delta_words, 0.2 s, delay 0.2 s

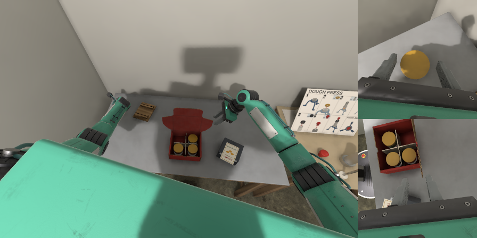R 201 686 462, -47 88 4, 9 1 100, 34. L -431 854 678, -48 75 46, 70 1 71, 80. Base. Camera 916, 0 83 56, 100 0 0

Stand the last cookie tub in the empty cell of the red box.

R away 1 tipaway 0 L down 1 away 1 tipaway 0 close 3 B500500500
